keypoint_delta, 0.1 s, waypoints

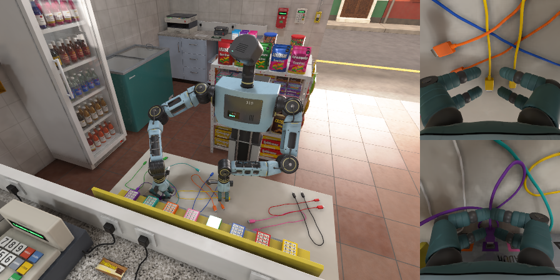R -258 995 791, 0 100 -1, 94 0 -33, 0, tips 19 -4 106, 19 5 106, -19 13 107, -19 -13 107. L 73 995 791, 0 100 0, 3 0 100, 25, tips 19 21 109, 19 -20 109, -19 -20 109, -19 20 109. Base. Camera 1013, 0 61 80, 100 0 0

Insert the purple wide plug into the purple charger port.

R498500495496500501505500498t500513488i500481480m500478479r500521479 L500500500500500496500500505i500500500m500500500r500500500 B500500500
